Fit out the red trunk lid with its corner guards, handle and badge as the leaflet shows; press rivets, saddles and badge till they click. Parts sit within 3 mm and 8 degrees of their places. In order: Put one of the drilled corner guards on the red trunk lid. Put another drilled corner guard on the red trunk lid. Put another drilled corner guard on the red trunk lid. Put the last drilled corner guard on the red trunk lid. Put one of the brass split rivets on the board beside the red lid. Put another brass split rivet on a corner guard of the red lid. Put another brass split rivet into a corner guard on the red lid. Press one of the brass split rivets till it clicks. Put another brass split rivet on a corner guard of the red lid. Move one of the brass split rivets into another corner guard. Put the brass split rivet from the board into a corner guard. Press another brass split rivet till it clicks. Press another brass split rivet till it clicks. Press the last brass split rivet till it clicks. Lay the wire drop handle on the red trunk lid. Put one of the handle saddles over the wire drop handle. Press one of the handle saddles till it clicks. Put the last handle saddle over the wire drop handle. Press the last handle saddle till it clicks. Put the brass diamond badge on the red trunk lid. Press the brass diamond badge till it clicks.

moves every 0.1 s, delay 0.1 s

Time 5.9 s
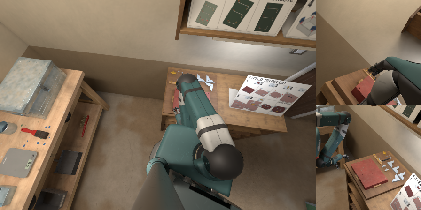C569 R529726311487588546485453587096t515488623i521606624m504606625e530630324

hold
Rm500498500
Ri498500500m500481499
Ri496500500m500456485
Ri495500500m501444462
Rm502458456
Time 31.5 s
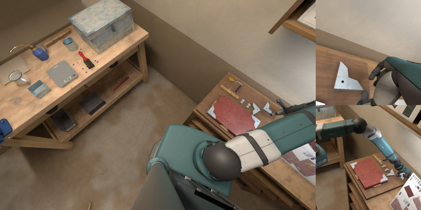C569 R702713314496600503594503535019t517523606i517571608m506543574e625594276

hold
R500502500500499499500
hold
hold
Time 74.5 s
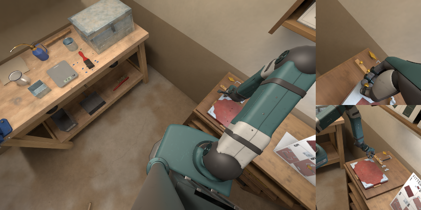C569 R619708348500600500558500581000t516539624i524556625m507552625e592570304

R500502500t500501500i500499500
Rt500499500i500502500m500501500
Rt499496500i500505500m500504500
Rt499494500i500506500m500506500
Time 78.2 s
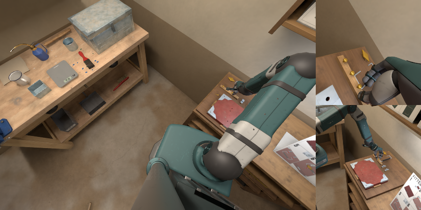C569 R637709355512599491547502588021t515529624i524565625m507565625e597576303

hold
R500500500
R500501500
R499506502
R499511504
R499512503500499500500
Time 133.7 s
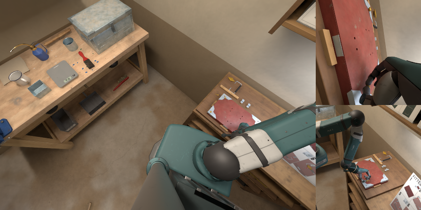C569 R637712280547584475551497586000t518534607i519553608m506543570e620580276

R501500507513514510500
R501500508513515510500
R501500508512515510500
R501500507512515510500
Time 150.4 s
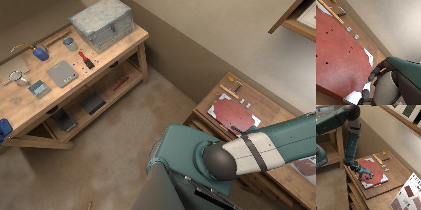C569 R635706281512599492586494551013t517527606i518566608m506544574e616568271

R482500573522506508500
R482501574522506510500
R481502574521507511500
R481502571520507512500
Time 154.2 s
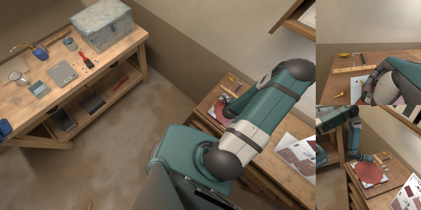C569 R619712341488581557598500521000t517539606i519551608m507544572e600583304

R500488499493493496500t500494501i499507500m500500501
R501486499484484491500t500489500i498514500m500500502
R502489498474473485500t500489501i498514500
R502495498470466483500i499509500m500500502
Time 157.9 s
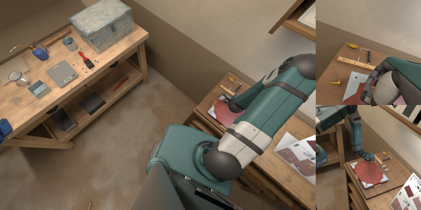C569 R621712339486595528589500545000t518540606i519550607m506544570e598575302

R503499493
R503500494500501500500
R503500494500502500500
R502495495
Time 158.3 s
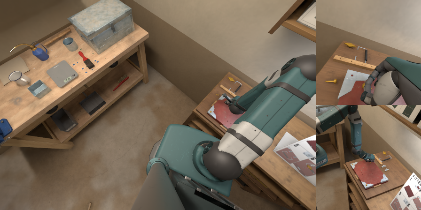C569 R622712337486595529590500543000t518539606i519551607m506544570e599575301

R501486498
R500487499
R500494500
hold
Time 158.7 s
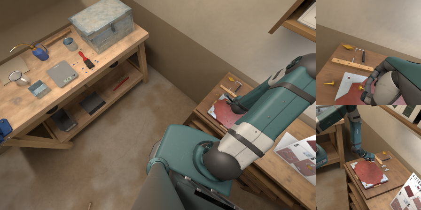C569 R622707336486595529591500542000t518539606i519551607m506544570e599571299

hold
R500494502486484496500
R500490504473467493500t500500499i500501500
R499490505469459493500t500495501i499507500m500500502
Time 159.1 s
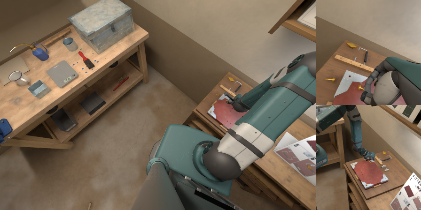C569 R622706336487598514583503556000t518539606i519551607m506544570e597569298

R499493506471457495500t500492501i499512500
R499496506473455497500t500492500i498511500m500500502
R498499506475453499500t500494500m500500502
R497501506477453501500m500500502
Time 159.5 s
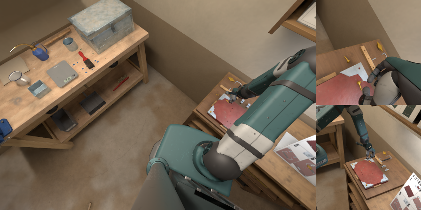C569 R622704336501595468535530589006t518532606i518562607m506544572e593564298

R497501505479452503500i500501500m500500502
R497501503480451505500
R497501502482451507500
R498500502484452509500
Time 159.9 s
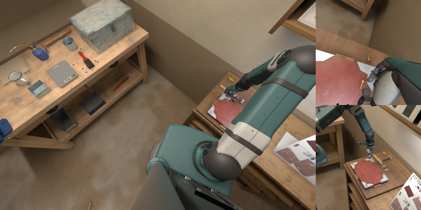C569 R622704337529582451470557577009t518530607i518564608m506544574e592569303

R499500501486452512500
R499500501488453514500
R499500501489454516500
R500500500491455519500
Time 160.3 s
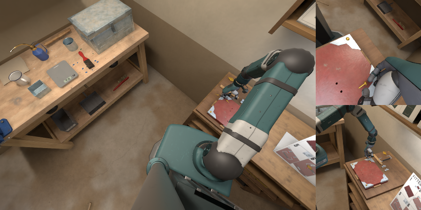C569 R622704338546580462422557525009t518530607i518564608m506544574e591576307

R500502500492457521500
R500505500494459523500
R500507501496461524500
R499509502497464525500
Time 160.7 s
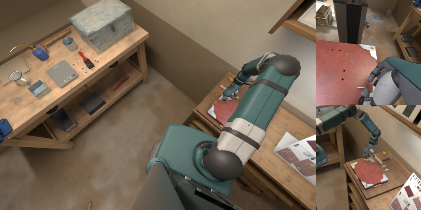C569 R622705339536591481411528464009t518530607i518564608m506544574e593585311

R499510502498468525500
R499509502500478519500
R499507501500488510500
R498504501500496504500
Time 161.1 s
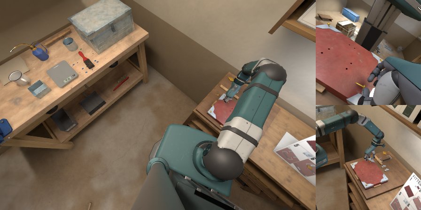C569 R621709340512599489427501431009t518530607i518564608m506544574e595598312

hold
hold
hold
R501503498t500501500
R501506496501500500500t500502499i500498499m500500499
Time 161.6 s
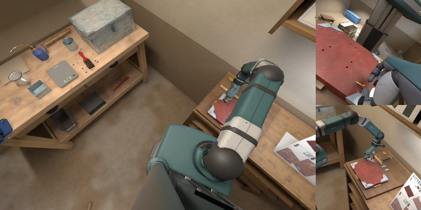C569 R621710340510599489429500430009t518530607i518564608m506544574e596601313

R501508497t500501500i499500500m500500501
R500507499t500502499i500499499m500500499
R500507499i500499500m500500498
R500506500m500500497
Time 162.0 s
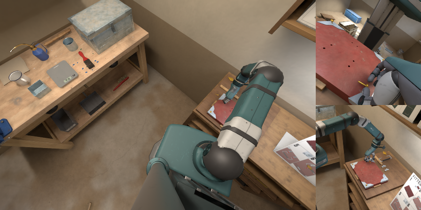C569 R621713339510599490429500430007t518531606i518563607m506543573e596602313

Rm500500497
Rt500499501i500501501m500500503
Rt500501500i500499500m500500502
Rm500500501
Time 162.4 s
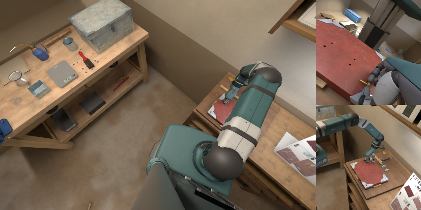C569 R621714339510599490429500430006t518532606i518563607m506543571e596603313

Rm500500497
Ri500498500
Rt500503501i501496501m500500502
Ri501496501
Rt500503501i501495500
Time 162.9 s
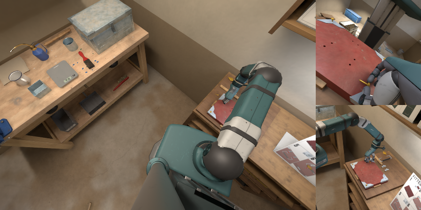C569 R621714339510599490429500430002t518534606i518560608m506543572e596603313

Rt500498500i500499499
Rt500499499i500498498m500500499
Rt500500499i500499499m500500498
Rt500502499m500500497
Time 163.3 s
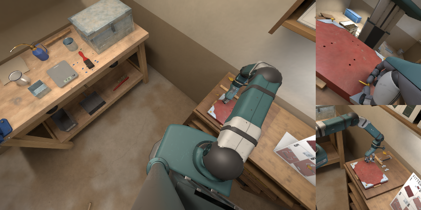C569 R621714339510599490429500430002t518534606i519558607m506543573e596603313

R500498500i500499500m500500497
R500495500
R500492500
R500491499m500500499
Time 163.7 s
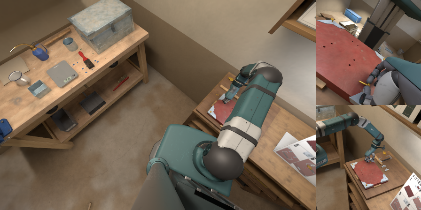C569 R621713339510599490429500430001t518534606i519558608m506543570e596602313

R500494500
R500498500
Ri500498500
hold
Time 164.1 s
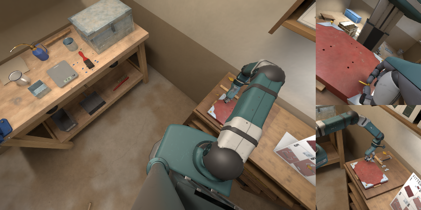C569 R621711339510599490429501430001t518535606i519558608m506543569e596600312

R502498497500502498500
R510488484504515487500
R518479470509530476500
R521480462512537472500
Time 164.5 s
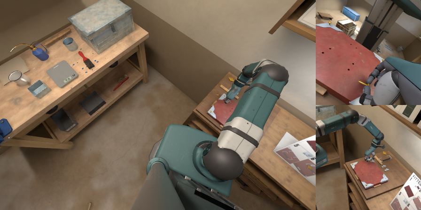C569 R623709336517598491423508437001t518535606i518557608m506543569e597594310

R521489462513540473500
R521496464513541476500
R521499465515542478500
R521500465516542479500
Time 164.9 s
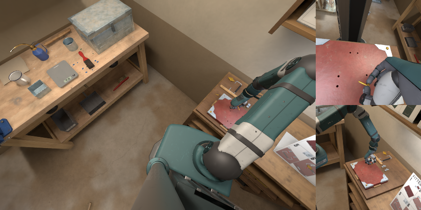C569 R634704320549586489413549492001t518535606i518557608m506543569e600571297

R521500465518543481500
R522500465520543482500
R523499465522543482500
R524499464524542483500
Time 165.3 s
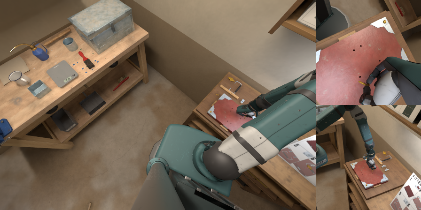C569 R643703305561575474446563555001t518535606i518557608m506543569e604563286

R524501464525541484500
R523504465526538485500
R522506465526536485500
R521509467527533486500
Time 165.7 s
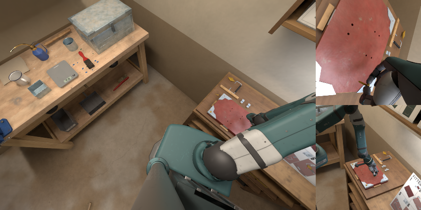C569 R653703290558573464505541591001t518535606i518557608m506543569e611564276

R519511469525529487500
R513510478518519490500
R507507488509509494500
R503505495503503497500
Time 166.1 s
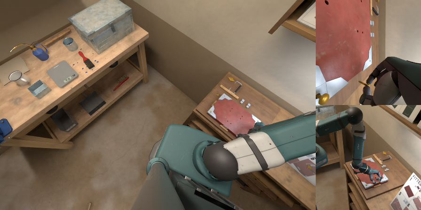C569 R660707278556576467547504588001t518535606i518557608m506543569e621575269

hold
R500501499500500499500
hold
R500500500
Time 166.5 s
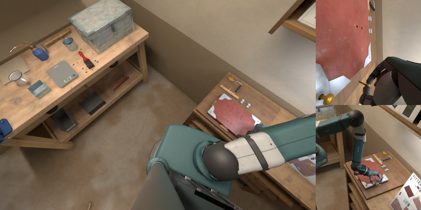C569 R661708276557575467550500587001t518535606i518557608m506543569e622578268

R500500501
R500503507500498500500
R499506512500497500500
R498507511
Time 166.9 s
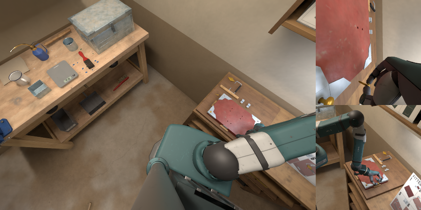C569 R661709279558575468548500588001t518535606i518557608m506543569e622579270

R498506507500498500500
R497503504
R496500503
R495499503500499500500
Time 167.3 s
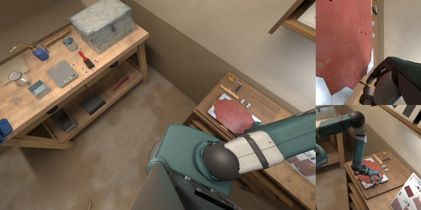C569 R660711281558575470546500589001t518535606i518557608m506543569e622580272

R496499502
R496499502500499500500
R496499502
R495500502
